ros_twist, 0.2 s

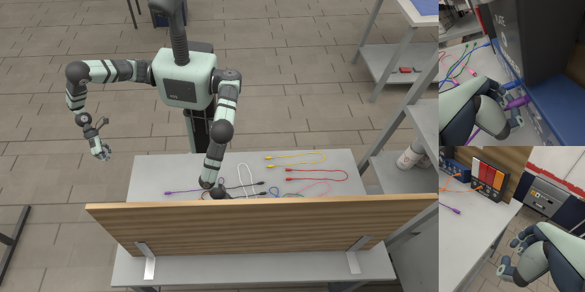R 404 -290 154, -11 41 -91, 97 26 0, 10, tips 14 24 91, 15 55 92, 5 37 63, -9 34 56. L 575 363 38, 58 9 -81, 27 -96 9, 3, tips 14 -29 90, 15 -52 92, 5 -36 58, -8 -34 50. Base. Camera 1007 413 1247, -57 -16 -81, -23 97 -3

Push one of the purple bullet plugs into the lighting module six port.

right_twist: {linear: {x: 0.002, y: -0.001, z: -0.001}, angular: {x: 0.00, y: 0.00, z: 0.00}}
right_gripper: {position: 0.010}
right_thumb: {thumb_x: 0.000, thumb_y: 0.000, thumb_z: 0.000}
right_index: {index_x: 0.000, index_y: 0.000, index_z: 0.000}
right_middle: {middle_x: 0.000, middle_y: 0.000, middle_z: 0.000}
right_ring: {ring_x: 0.000, ring_y: 0.000, ring_z: 0.000}
left_twist: {linear: {x: -0.075, y: -0.031, z: 0.094}, angular: {x: 0.00, y: 0.01, z: -0.03}}
left_gripper: {position: 0.012}
left_thumb: {thumb_x: 0.003, thumb_y: 0.015, thumb_z: 0.002}
left_index: {index_x: -0.001, index_y: -0.008, index_z: 0.000}
left_middle: {middle_x: 0.000, middle_y: 0.000, middle_z: 0.019}
left_ring: {ring_x: 0.000, ring_y: -0.008, ring_z: 0.012}
cmd_vel: {linear: {x: 0.000, y: 0.000}, angular: {z: 0.00}}
